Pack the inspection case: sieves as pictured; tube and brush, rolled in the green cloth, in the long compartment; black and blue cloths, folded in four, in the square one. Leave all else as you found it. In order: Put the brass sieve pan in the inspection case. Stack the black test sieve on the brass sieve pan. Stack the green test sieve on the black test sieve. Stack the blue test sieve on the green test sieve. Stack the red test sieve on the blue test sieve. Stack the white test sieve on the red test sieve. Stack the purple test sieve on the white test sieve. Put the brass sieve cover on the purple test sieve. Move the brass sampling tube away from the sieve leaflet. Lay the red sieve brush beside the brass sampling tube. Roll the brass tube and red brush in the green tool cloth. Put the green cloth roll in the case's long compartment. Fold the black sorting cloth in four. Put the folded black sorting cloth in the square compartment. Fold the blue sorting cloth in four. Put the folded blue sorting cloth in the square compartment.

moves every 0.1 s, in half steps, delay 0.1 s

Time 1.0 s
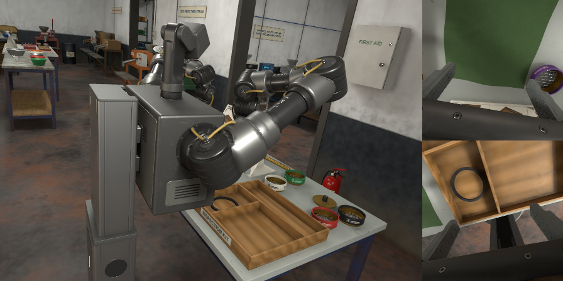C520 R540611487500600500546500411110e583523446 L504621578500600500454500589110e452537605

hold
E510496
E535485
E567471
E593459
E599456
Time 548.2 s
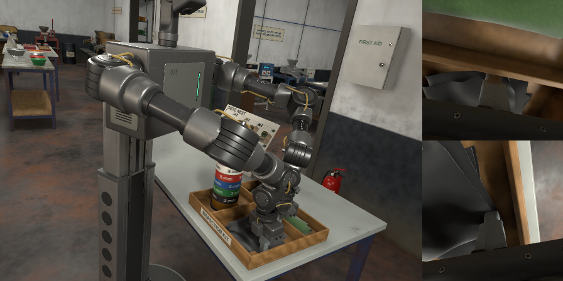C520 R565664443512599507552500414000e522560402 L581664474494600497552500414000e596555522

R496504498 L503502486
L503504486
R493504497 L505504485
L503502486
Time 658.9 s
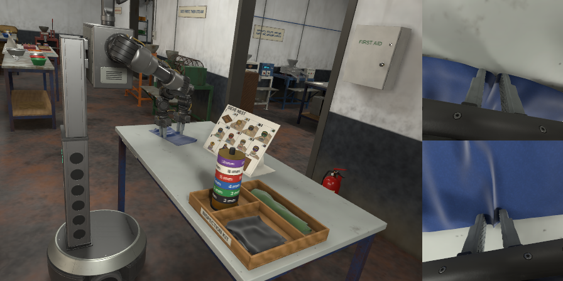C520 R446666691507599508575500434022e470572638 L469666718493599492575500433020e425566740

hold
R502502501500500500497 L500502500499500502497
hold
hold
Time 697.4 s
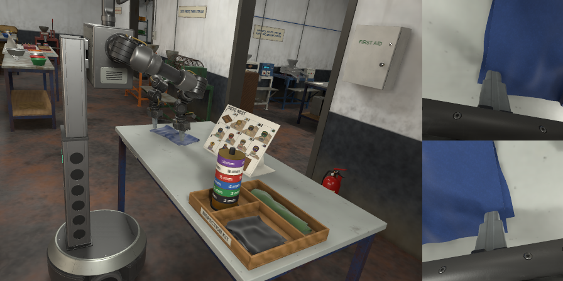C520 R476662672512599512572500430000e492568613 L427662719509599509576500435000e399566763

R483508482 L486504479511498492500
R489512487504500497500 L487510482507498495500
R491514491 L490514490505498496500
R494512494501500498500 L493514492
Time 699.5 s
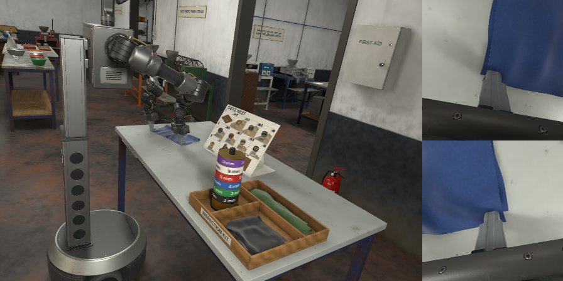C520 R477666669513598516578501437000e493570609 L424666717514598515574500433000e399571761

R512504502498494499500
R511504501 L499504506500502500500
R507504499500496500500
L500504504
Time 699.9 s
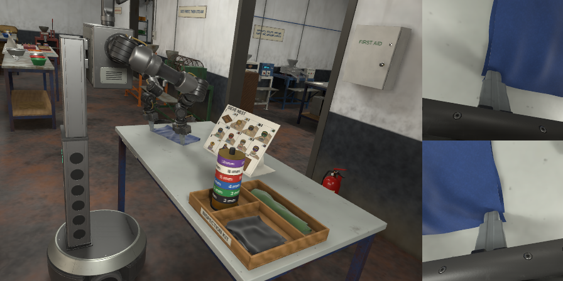C520 R479666670512598516580500440000e494569609 L424666718514598515573500431000e398570762

R504504500
hold
hold
hold
R502496501e502490505 L501496503
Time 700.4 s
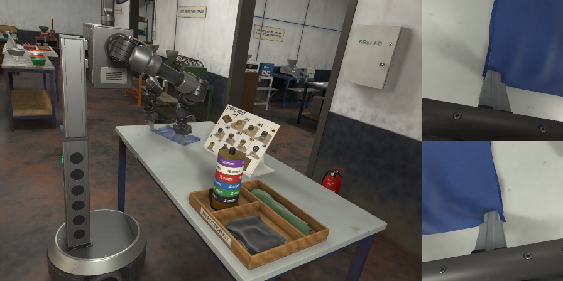C520 R480666670512598517581500441000e494569608 L424666718514598515573500431000e398570762

R502490501497500501500 L503486504498500504500
R505484512496502503500 L511482508494500506500
R506484519496504503500 L520484513491500509500
R510486532496506503500 L529490518487498511500
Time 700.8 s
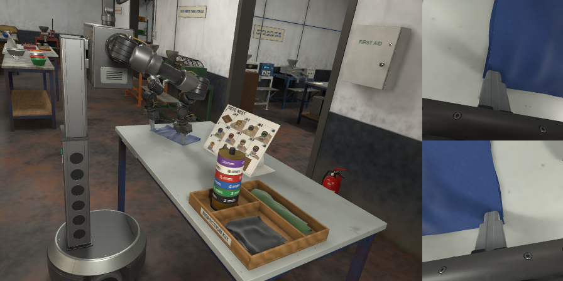C520 R480664671511598515580500440000e494567610 L425664719512599512573500431000e398568763

R512492538495506504500 L534496521486498513500
R515496544495506504500 L538496522486498513500
R516498542495506504500 L538498522486498513500
R514498542496508503500 L539496521484496512500
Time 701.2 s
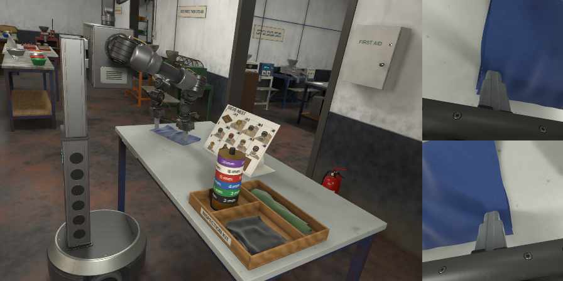C520 R483663679509599512578500437000e491566617 L431663724503600504573500432000e398564765

R512498538496506503500 L535498519487496511500
R509502530496504503500 L526502514488498510500
R508508523 L521508511491500509500
R506514514497502501500 L514512508493500505500
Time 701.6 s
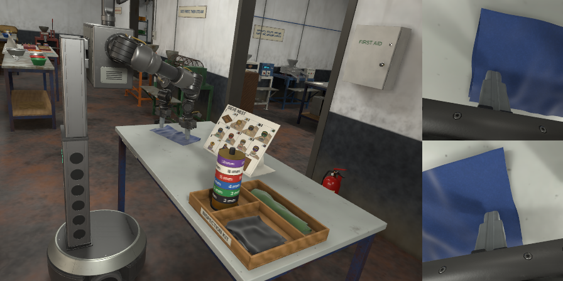C520 R485663686507599509575500434000e485566626 L438663727495600494575500434000e401562764

R504514509 L509514505495500504500
R503512504 L504514502
R500510500500500500500 L502512501
R498510499 L500508500
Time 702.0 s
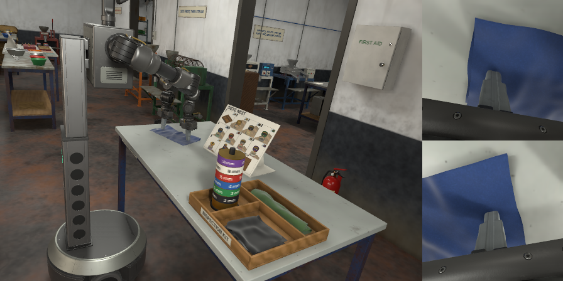C520 R486665687507599508575500434000e482567628 L440666728493599492575500434000e402564762

R500508500 L500506500
L500504500
R500504500
R499504502
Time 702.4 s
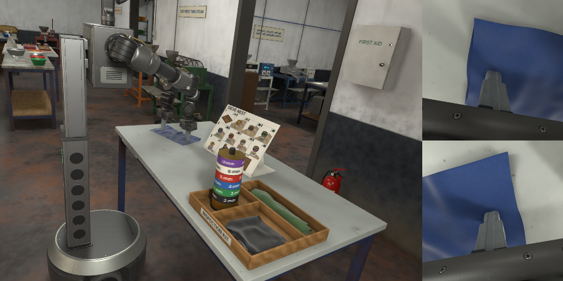C520 R486666687507599508575500434000e482567629 L440666728493599492575500434000e402564762

R497504501 L503504499
R495504504 L504504497
R493504505 L505504496
R492504507 L506504494
R493504505 L507504495
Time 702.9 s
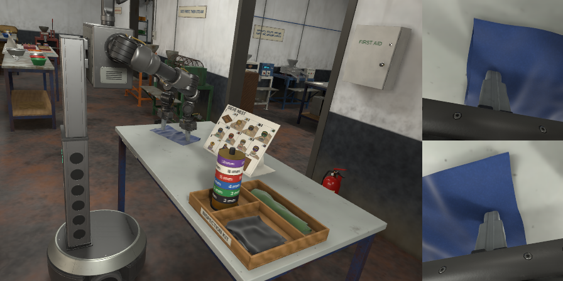C520 R485666688507599507575500434000e481568629 L440666727493599492575500434000e403564762

R494504506 L507504495
R494504506 L507504495
L506504494
R496504503
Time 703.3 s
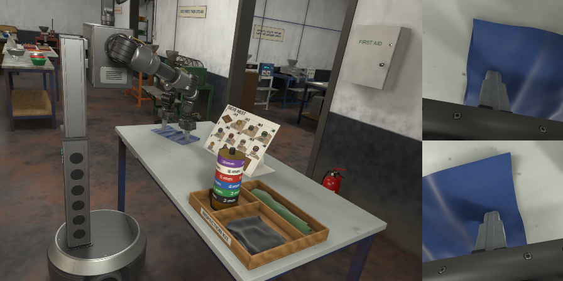C520 R484666689507599508575500434000e481568630 L441666727493599492575500434000e404565761

hold
hold
R497504501 L502504496
R496504503 L502504496500498500500
R494504503500502500500 L506504494
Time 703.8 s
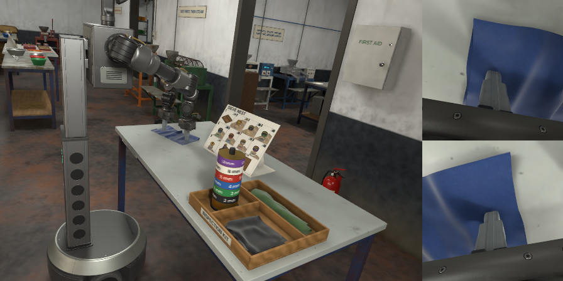C520 R484666689507599508575500434000e480568630 L442666726493599492575500434000e404565761

R493504505500504500500 L506504494500496500500
R493504505 L506504492
R493504505500504500500 L504504493500496500500
R494504503
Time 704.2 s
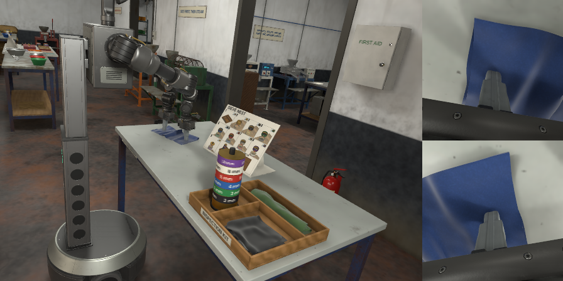C520 R483666690507599507574500432000e480568631 L443666725493599492576500435000e405565760

L502504496
R497504501
hold
hold
R498492499 L501492498
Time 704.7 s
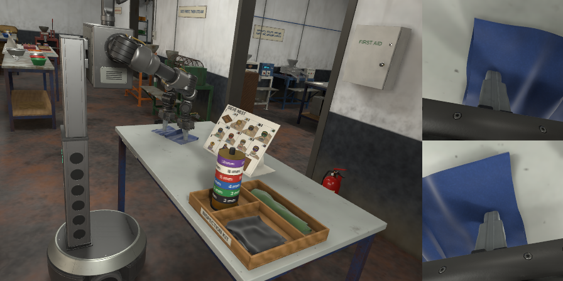C520 R482666690508599507573499431000e479568632 L443666725493600493577500436000e406565759

R496480498502500501510 L503482499497500501510
R488470493502500501508e522480489 L513470505497500501508
R475466487502500501515 L526466511497498501519
R459470478501498498500 L538466518499500502500
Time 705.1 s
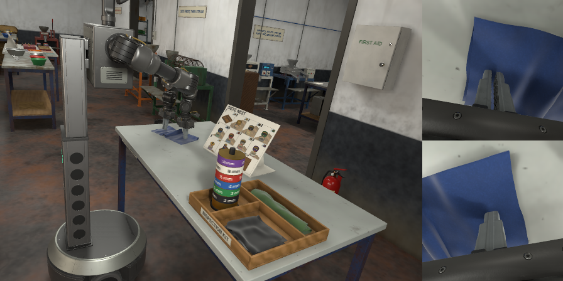C520 R481663690507599508573500431000e481566630 L444663725493599492577500436010e406563760

R452474475502496496518 L545472522498500504524e532472487
R447478476 L550476520496500503500
R446480482503496499509 L553480515496500503507
R446486496 L553486499
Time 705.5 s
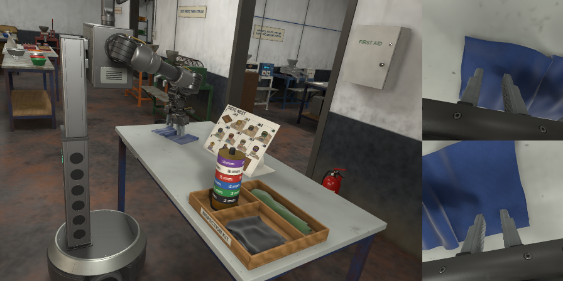C520 R472657685509599509574500433024e485565627 L452657729491599490577500436029e411558758

R445492514501496498506 L552492483500500500507
R444496529500496500500 L552498471
R444500536500496500505 L552500466500500500507
R447500535e460498545 L552502466
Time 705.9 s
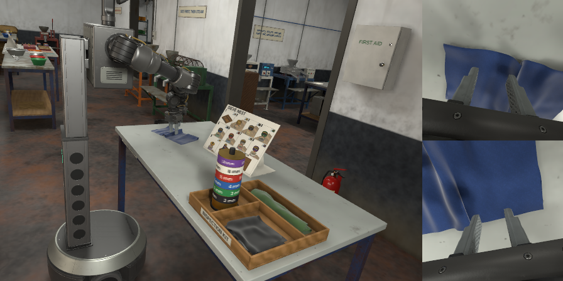C520 R461655688509599511576500435041e480566632 L464656726491599489577500436050e421558749

R454502532500498500500 L546504468
R467510523 L531510476
R481518515500498500500 L517518484
R492522507 L506522494
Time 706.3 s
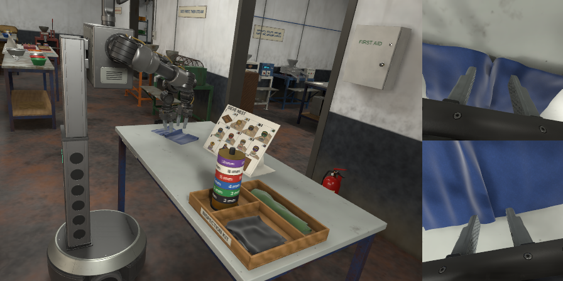C520 R453656693509599511577500436041e475566637 L471656720490599489577500436051e427558742

R498520504 L502520496
L498512499
R500506500
hold
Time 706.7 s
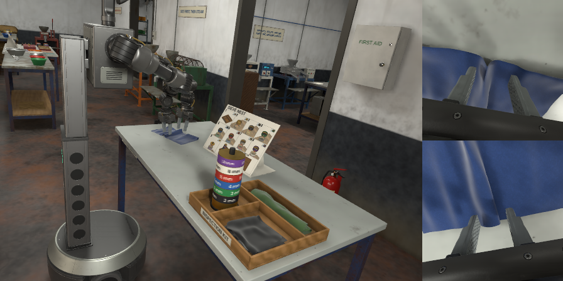C520 R452660694509599511577500436041e473568638 L472660719491599489577500436051e427561740

hold
hold
R496502500500500500507 L501502503500500500503
R493504501500500500512 L501504503
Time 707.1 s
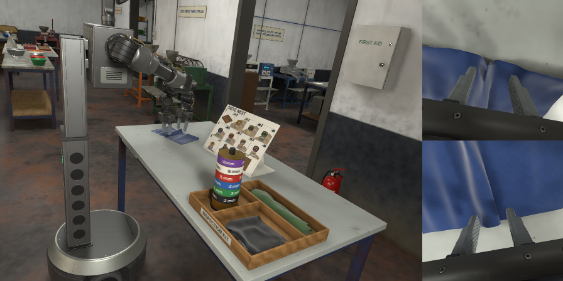C520 R452660694509599511577500436047e473568638 L472660720491599489577500436051e427561740

R492508502 L499510502
R494512503 L498512499
R496516503 L498516499
R500518500 L501516498
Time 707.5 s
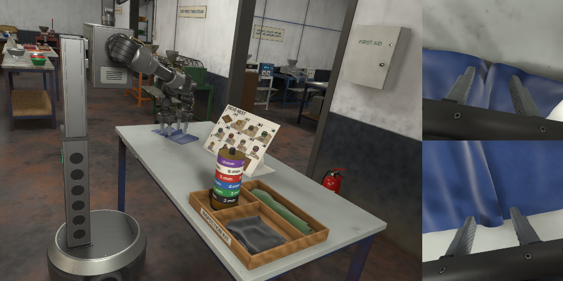C520 R450662695509599511577500436053e471569638 L472662720491599489577500436054e427562739

R501516498 L500518500
R500514500 L503516499
R500514500 L500514500
R500512500 L500510500
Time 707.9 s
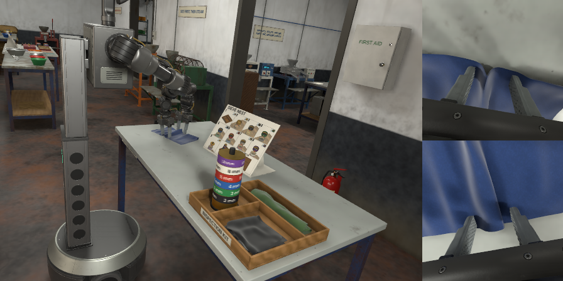C520 R450665695509599511577500436053e470572638 L472666720491599489577500436054e428564737

hold
L500504500500500500497
R500504500
R500504500500500500497 L500504500500500500496
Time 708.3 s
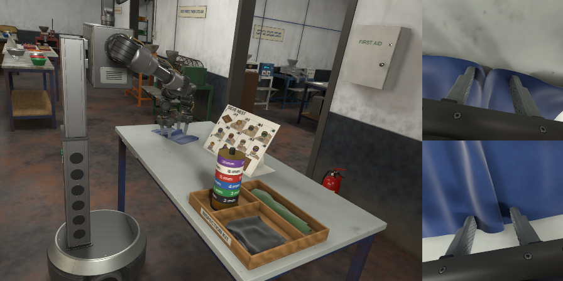C520 R450666695509599511577500436053e470572638 L472666720491599489577500436053e428565737

hold
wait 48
R500504500500500500496 L499504502500500500496
hold
hold
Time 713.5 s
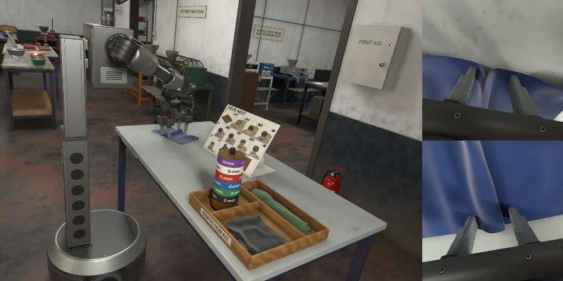C520 R450666695509599511577500436050e470572638 L472666720491599489577500436050e428565737

hold
R501504498499500502497
hold
R501504498500500500497 L500504500500500500496
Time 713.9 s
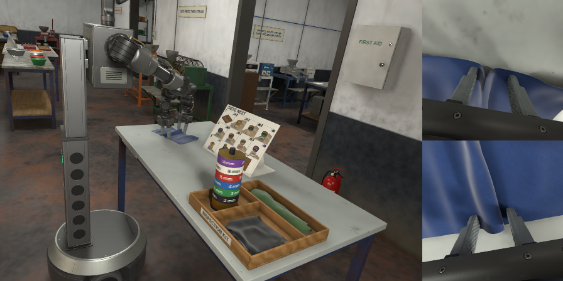C520 R450666695508599511577500436044e470572638 L472666720491599489577500436046e428565737

hold
hold
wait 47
R500504500500500500497 L498504499500500500496
hold
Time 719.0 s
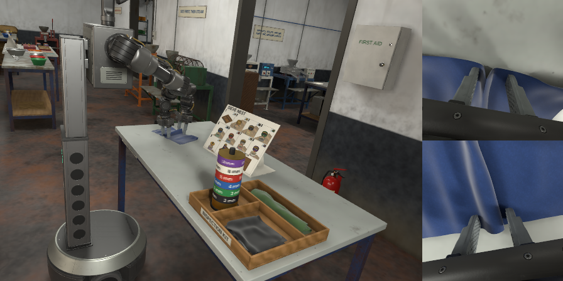C520 R450666695509599511577500436041e470572638 L472666720491599489577500436042e428565737

hold
L500504500499500502497
hold
hold
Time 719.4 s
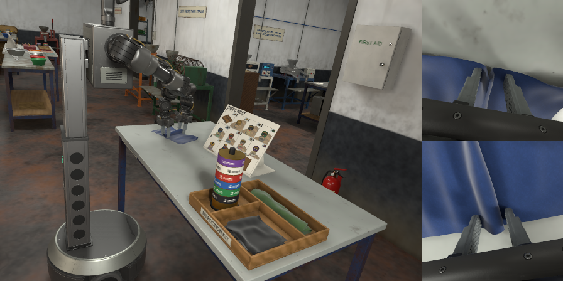C520 R450666695509599511577500436038e470572638 L472666720491599489577500436035e428565737

hold
R503504499499500502496 L499504502500500500497
hold
hold
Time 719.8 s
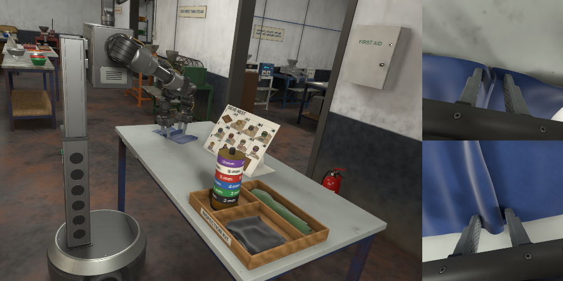C520 R450666695508599511577500436034e470572638 L472666720491599489577500436032e428565737

hold
R500504500498500499496 L500504500500500500497
hold
hold
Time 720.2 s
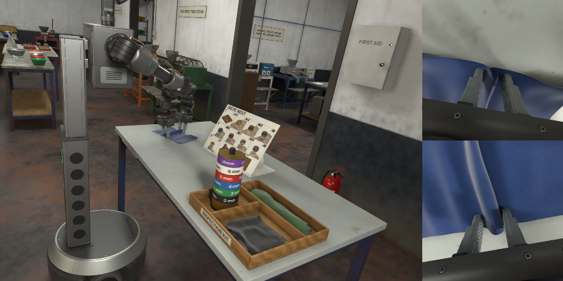C520 R450666695508599511577500436030e470572638 L472666720491599489577500436029e428565737

hold
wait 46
R503504499500500500496 L499504502500500500496
hold
hold
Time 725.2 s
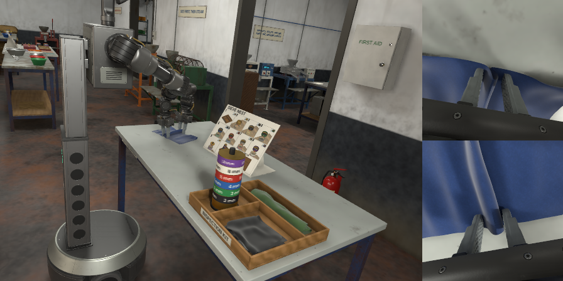C520 R450666695508599510577500436030e469572638 L472666720491599489577500436025e428565737

hold
R501504498500500500497
hold
hold
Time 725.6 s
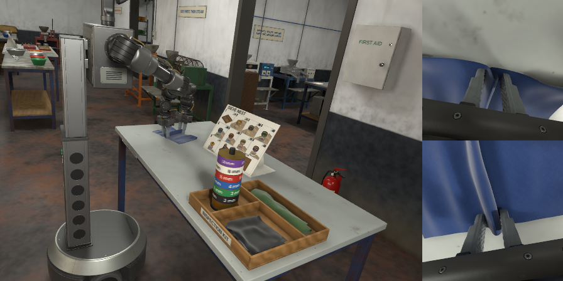C520 R450666695508599510577500436024e469572638 L472666720491599489577500436025e428565737

hold
R500502500500500500497 L500502500500500500497
R500500500500500500496 L497502501500500500494
R498498499 L497500501
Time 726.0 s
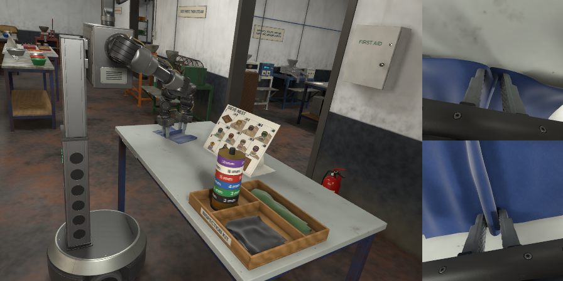C520 R450666695508599511577500436020e470572638 L472666720491599489577500436025e428565737

R498498499500500500497 L497498501500500500493
R497496501 L499498502
R499496502500500500497 L499496502500500500497
R499496502 L499496502
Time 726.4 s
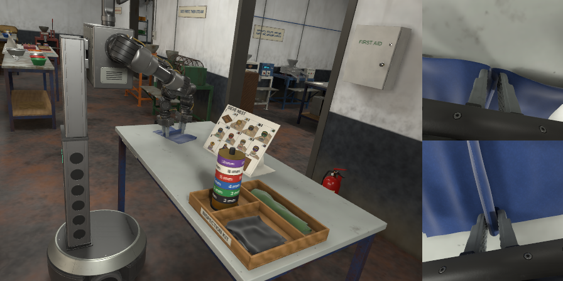C520 R450665695508599511577500436014e470572638 L471666720491599489577500436013e427564738

R499496502500500500497 L497496501500500500497
hold
R497496501 L500496500
hold
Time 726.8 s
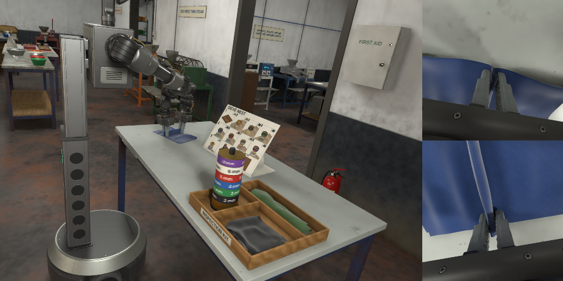C520 R450665695508599510577500436011e470571639 L471665720491599489577500436011e427564739

R499498502500500500497 L500498500500500500497
hold
hold
R498500499
hold
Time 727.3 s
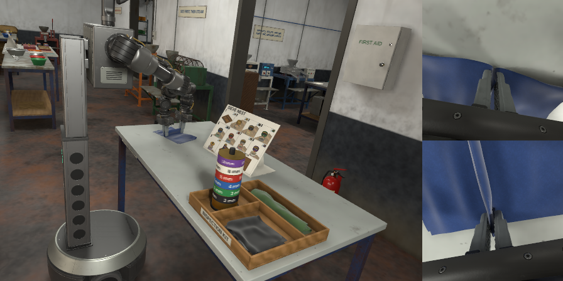C520 R450664696508599510577500436008e469571639 L471665720491599489577500436007e427564739

hold
R500500500500500500495
hold
hold
hold
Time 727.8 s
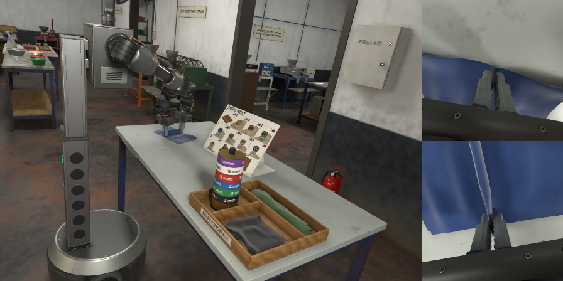C520 R449664695509599510577500436006e469571639 L471665720491599489577500436007e427564739

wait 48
R501498498 L497494501
R501492498 L497488501
R503484499 L499482502
R503478499 L499478502
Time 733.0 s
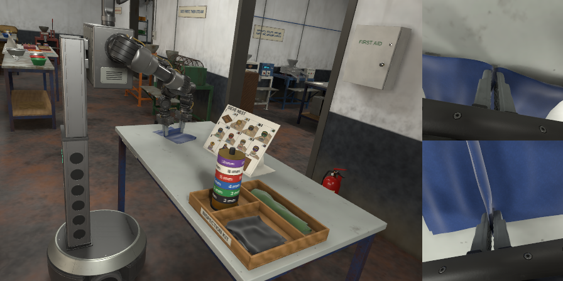C520 R450663695508599511577500436005e470570639 L471663721491599489577500436006e427563740

R501470498497500501500 L499470502501500498500
R501464498 L499464502501498498500
R501458498497498501500e513468505 L500458500
R501454498 L500454500503498499500
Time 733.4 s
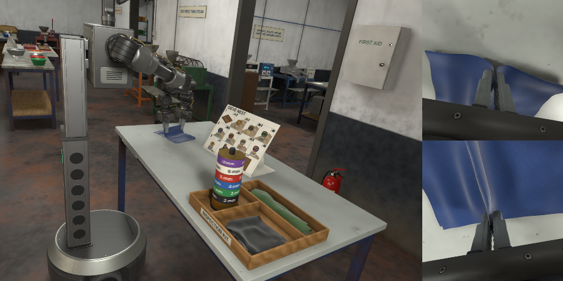C520 R450657695508599510577500436005e472567639 L471658721492599490577500437006e425559744

R501450498499498502500 L499450497
R499450497498498504500 L496450498503498499500
R500450496e513458505 L499450497e500456518
R498452495497498501500e512448511 L497452496500498500500e502450513
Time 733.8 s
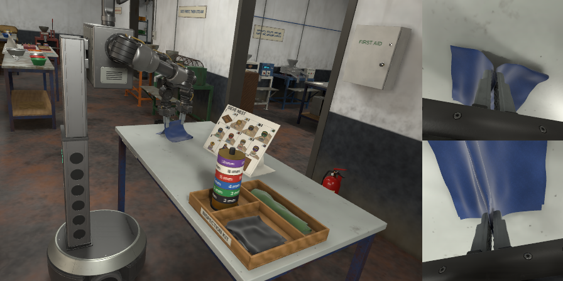C520 R450649695507599509578501437005e475562639 L471649721493599491578500437006e425554747

R500450496e512438511 L497448496500498500500e502450513
R499450493498496499500e511442508 L496450495500496500500e501456512
R500450491500496500500e514448503 L497450494500496500500e500452509
R499452488500494500500e513448500 L495454493500496500500e500456509
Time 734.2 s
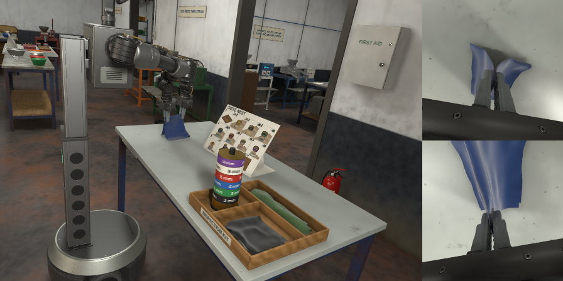C520 R450639694507599508579500439005e477551641 L470639720494599491579500439006e425545749

R499458488499496502500e512448499 L495456493500496500500e500458509
R498464490499494502500e509456500 L495464493500494500500e500458504
R499474493 L496472495e503470504
R500480496500496500500 L497480496
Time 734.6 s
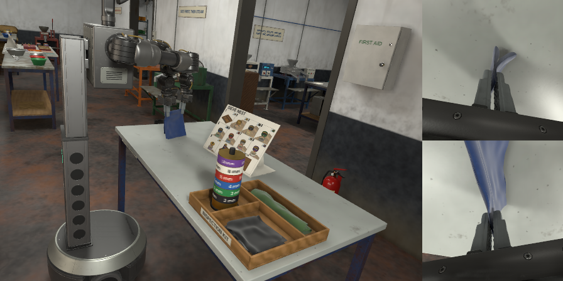C520 R450630692506599509581500442005e480540641 L469630719494599492581500442006e425535751

R502490496 L499490497499498502500
hold
hold
L498500499
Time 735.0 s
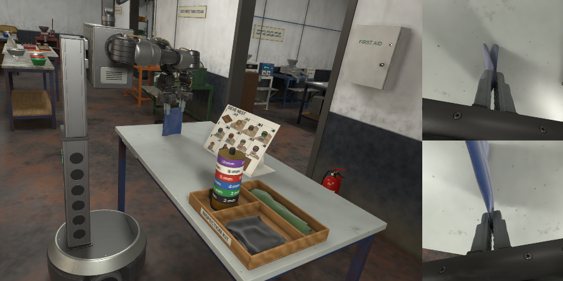C520 R450628691506599509582500443005e481540640 L469628718494599491582500443006e425534751

hold
hold
hold
hold
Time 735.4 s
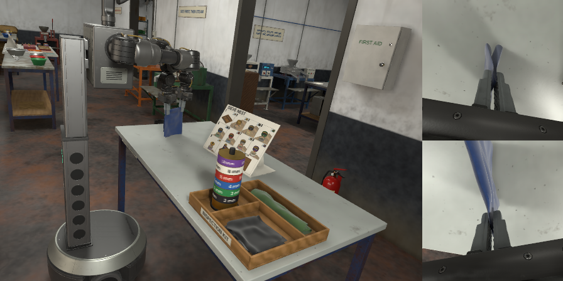C520 R450628691506599509582500443005e481540640 L469628718493599491582500443006e425534751

hold
hold
hold
hold
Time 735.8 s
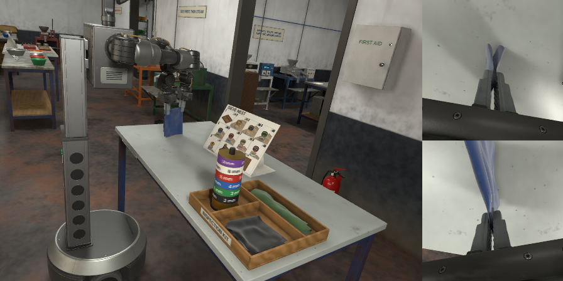C520 R450628691506599509582500443005e481540640 L469628718493599491582500443006e425534751

hold
hold
hold
hold
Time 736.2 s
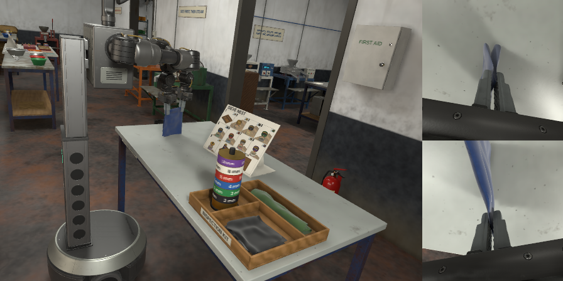C520 R450628691506599509582500443005e481540640 L469628718493599491582500443006e425534751

R498498499
R500494496500496500500 L497496496500498500500
R500490491500494500500 L494490494500494500500
R501486485500490500500 L491484491500490500500
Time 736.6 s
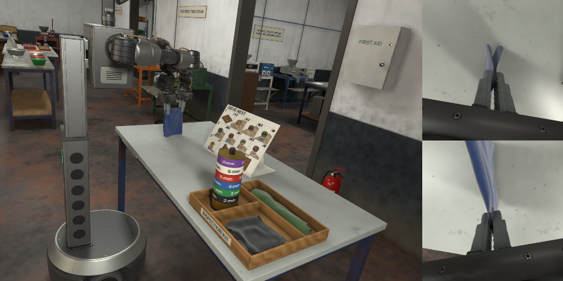C520 R450628691505599509583500444005e481539640 L468628718494599491582500443006e424534751

R500482479500486500500e511470492 L490480490500486500500
R501476473498482499500e515454490 L486476484500482500500e494480506
R504470468498480499500e518452483 L481472481500480500500e494468508
R504468463500478500500 L476468476500478500500e492466507
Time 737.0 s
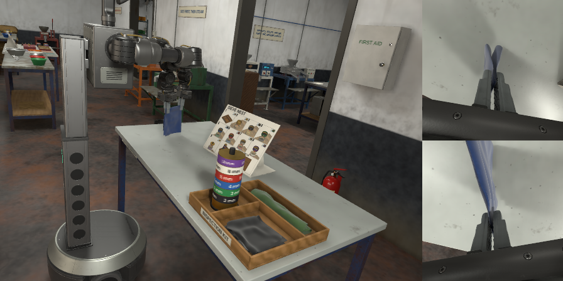C520 R450625687505599509587500450005e483534638 L467625716494599491587500450006e423532752

R502468462500476500500 L476468473500476500500e489478512
R502468462500474500500 L477466472500476500500
R502468462499474502500 L477468472500476500500
R505468462499476502500 L477468472500476500500e495476502
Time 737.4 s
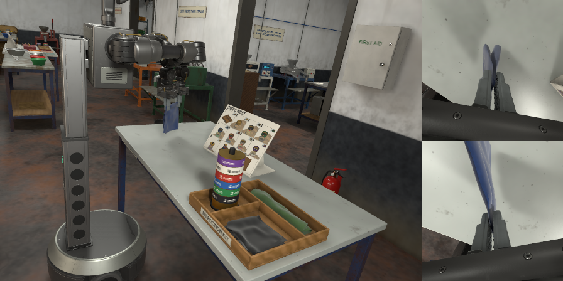C520 R451618680504599510593500465005e487528634 L462619711496599490593500464006e421527754

R503468461500476500500e517458473 L476468469499474502500e499466497
R503470461500474500500e510446478 L477468467499476502500e500466496
R503468461500474500500e511444474 L476468464500476500500
R501476464497478501500 L477476467500478500500
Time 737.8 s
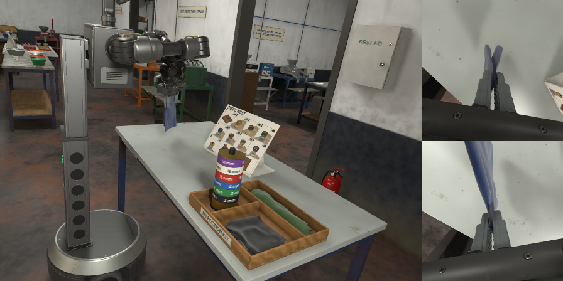C520 R451612673502599511598500480005e491520628 L458612706498599490598500481006e421521754

R503476470499482502500 L481476472500480500500
R502480474500484500500 L484480475499484502500
R502484479500486500500 L486484479499488502500
R500488482498488499500 L489488483499490502500
